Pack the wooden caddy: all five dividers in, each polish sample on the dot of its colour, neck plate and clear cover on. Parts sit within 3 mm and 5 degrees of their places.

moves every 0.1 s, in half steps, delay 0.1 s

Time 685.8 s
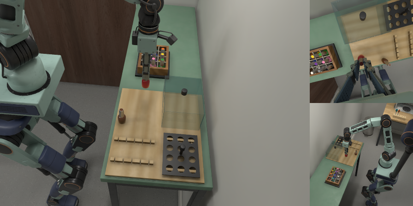C549 R503652428500600499495499400016e427545404

R530486606
R529492604
R528494605
R530496606
R528498605
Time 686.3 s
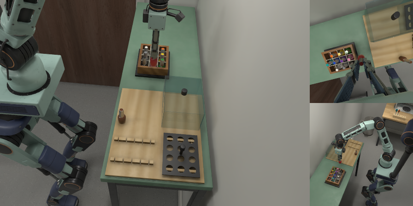C549 R511648457499600499495499400016e441551412

R528500605e555540544
R529500604
R529500604
R527502600
R521508578
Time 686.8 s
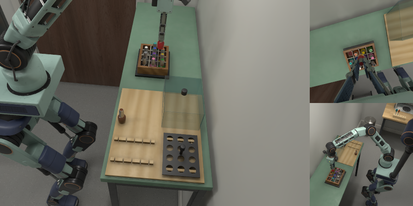C549 R518648486499600499495499400016e456562427

R515512553
R507514527
R502512508
hold
hold
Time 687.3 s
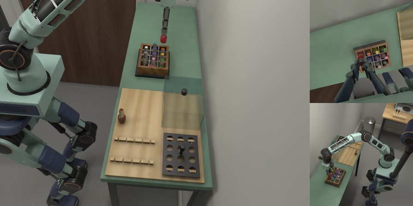C549 R521651498500600500495500400016e461569436

hold
R500500500
R500502500
R502514501
R502526501500502500500
R502540501
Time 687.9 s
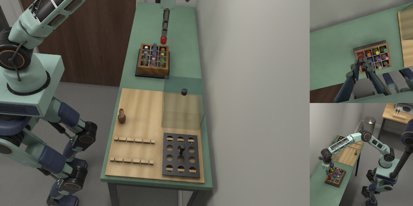C549 R522653498500600500495500400016e461570436

R500544500
R499540502
R500532500
R500536500e512514496
R500542500
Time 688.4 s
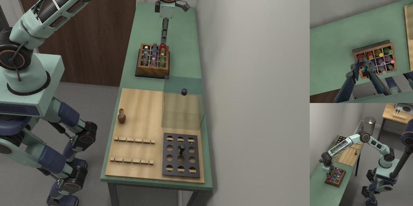C549 R522664498500600500494500400016e463572437

R500536500
R500528500
R500518500
R500510500500500500511
hold
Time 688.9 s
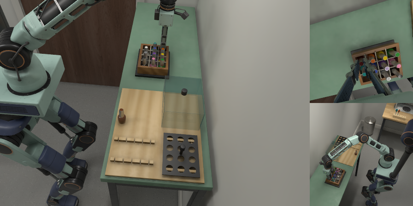C549 R522671498500600500494500400016e466575436

hold
hold
hold
hold
R500480500
R498460499
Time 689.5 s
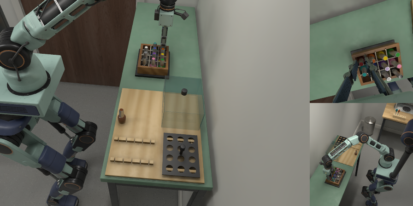C549 R522672498500600500494500400027e466575436

R496438491
R491434476
R479450446
R466476417
R460492404e456448429
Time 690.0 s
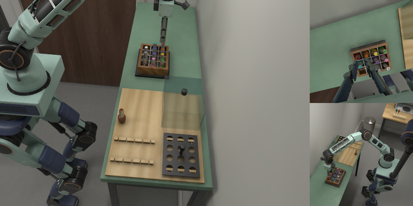C549 R519658492500600500494500400027e460567431

R461498402
R462500400
R461500402499498502500
R461500402
R460500404
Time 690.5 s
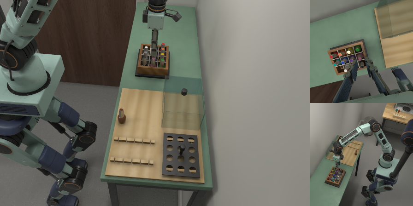C549 R509657466501600500494500400027e445553414

R460500404e442470465
R461500402
R461502402
R461504402
R459506401
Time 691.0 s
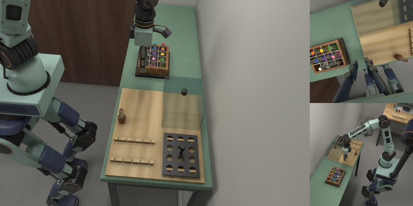C549 R498657439501600500495500400027e428545406

R461506402
R462506403
R461508402
R462510407
R463514410
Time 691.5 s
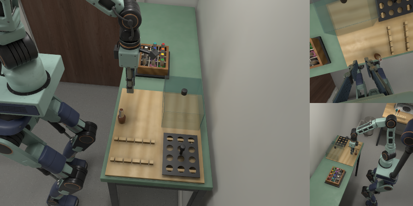C549 R487659412500600500495500400027e415540406

R472516430
R480518451
R491514476
R498510492
R500506500
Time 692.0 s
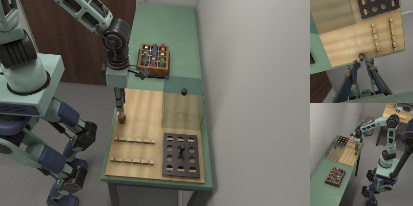C549 R481663396500600500495500400027e412540404

hold
hold
R499512502500498500500
R497526501e510506480
R497532501e514508473
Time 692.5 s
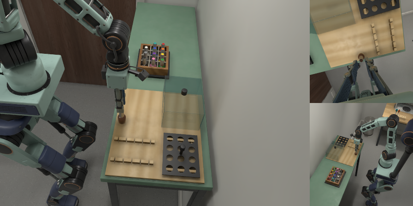C549 R481665396500600500495500400027e413540404

R500530500e515508479
R502522501
R500514500
R500506500
hold
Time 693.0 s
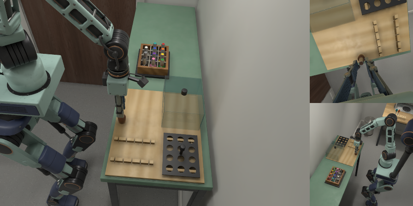C549 R481672396500600500496500400027e416542399

hold
R500500500500500500473
hold
hold
hold
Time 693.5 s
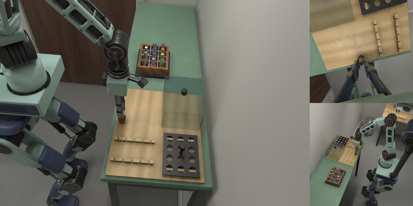C549 R481672396500600500496500400017e416542398

hold
hold
hold
hold
R500482500
R501460505
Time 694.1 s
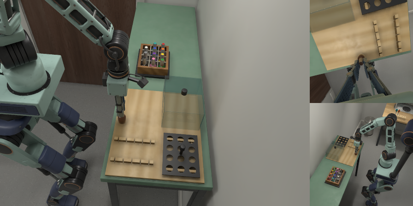C549 R481672396500600500496500400016e416542398

R506444529
R511440556
R517444580
R521454594
R522464599
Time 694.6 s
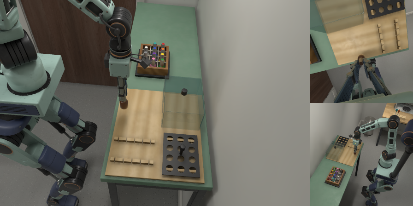C549 R483659407500600499495499400016e410539409

R522470604
R522476604
R524480605
R522486604e544510489
R524488605503502499500e553514490
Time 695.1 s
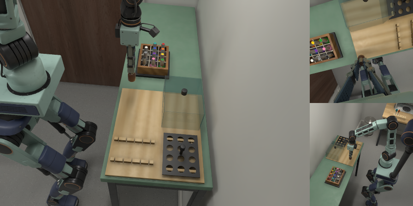C549 R488651435500600499496499400016e415540412

R524490605e559518498
R523494607
R523496609
R523498609
R523500607
